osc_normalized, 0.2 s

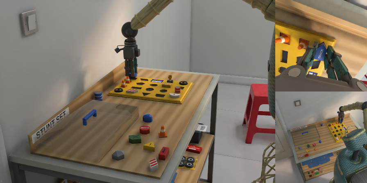R 873 -372 860, 0 0 -100, -6 -100 0, 29. Camera 295 1398 1512, 27 -88 -38, -96 -28 -3

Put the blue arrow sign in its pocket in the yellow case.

[0.000, 0.000, -0.030, -0.003, -0.013, -0.015, 0.64]
